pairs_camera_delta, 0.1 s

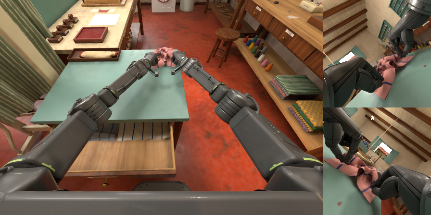R 74 -281 766, -18 -2 98, -23 -97 -6, 0, tips 12 34 103, 20 40 105, 5 41 105, -8 34 51, -18 34 46. L -34 -269 756, 21 -2 98, -26 96 8, 0, tips 12 -34 103, 20 -40 105, 5 -40 104, -9 -34 51, -18 -34 46. Base. Head 0 54. Camera 1285, 0 -58 -82

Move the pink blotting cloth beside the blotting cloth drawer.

R: position x=+0 y=+2 z=+4 rotation rx=+0.4 ry=+0.4 rz=-0.3 thumb thumb_x=+1 thumb_y=+4 thumb_z=-1 index index_x=+0 index_y=+2 index_z=+0 middle middle_x=-1 middle_y=-1 middle_z=+0 ring ring_x=+0 ring_y=+0 ring_z=+0 little little_x=+0 little_y=+0 little_z=+1 | L: position x=+0 y=+2 z=+5 rotation rx=+0.0 ry=-0.1 rz=-0.2 thumb thumb_x=-1 thumb_y=-2 thumb_z=-1 index index_x=+0 index_y=-1 index_z=+0 ring ring_x=+0 ring_y=+0 ring_z=+0 little little_x=+1 little_y=+0 little_z=+0 | base forward=+0 left=+0 turn_left=+0.0 | head pan=+0.1 tilt=+0.0
